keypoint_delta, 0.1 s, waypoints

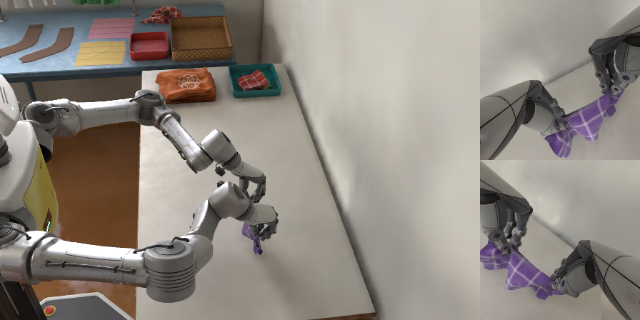R 83 1157 946, -2 100 8, 96 0 27, 0, tips 17 40 135, 26 52 135, 6 52 136, -11 51 131. L 61 1166 1070, 2 97 -23, -100 0 -8, 0, tips 17 -42 135, 23 -54 136, 7 -54 136, -11 -51 131. Base. Camera 1288, 1 68 74, 100 -2 0

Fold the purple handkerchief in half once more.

R499500501502499498502499497t504528489i496488494m500493495r500501500 L501493498494501507503501508t503473489i498515494m499508496r500500500 B500500500
